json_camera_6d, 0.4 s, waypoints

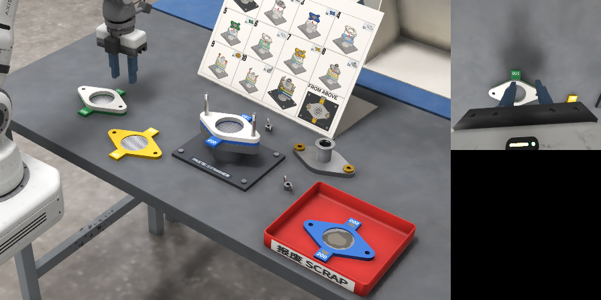R -241 -178 1777, -2 81 59, 86 31 -40, 40. Base. Camera 978, 2 -81 -59
{"arm": {"position": [-0.241, -0.178, 1.777], "rotation": [0.505, -0.498, 0.705, 0.863, 0.308, -0.401], "gripper": 0.040}, "base": [0.000, 0.000, 0.000]}

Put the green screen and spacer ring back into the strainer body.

{"arm": {"position": [-0.261, -0.173, 1.805], "rotation": [0.608, -0.458, 0.648, 0.793, 0.376, -0.478], "gripper": 0.040}, "base": [0.000, 0.000, 0.000]}
